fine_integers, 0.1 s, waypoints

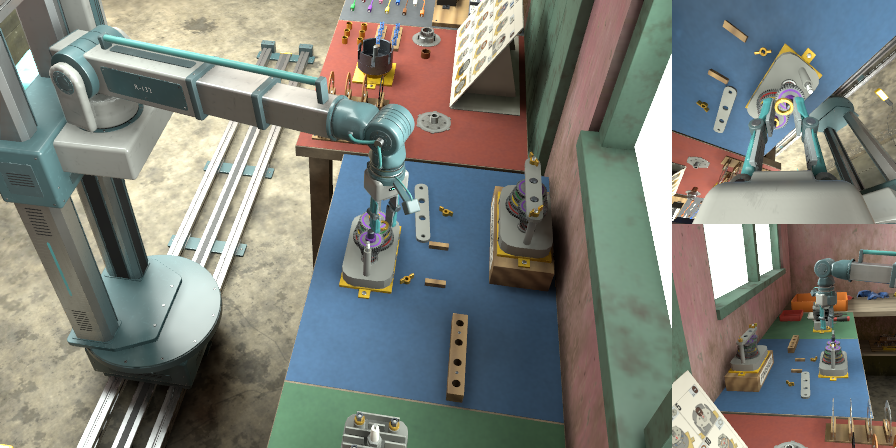R 718 -227 166, 0 0 -100, -79 -62 0, 24. Camera 788 -1183 1134, -12 69 -72, 99 17 0
71828,-22716,16575,28210,-13771,1,2367

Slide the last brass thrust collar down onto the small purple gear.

69542,-21447,15097,28380,-13460,-4,1079
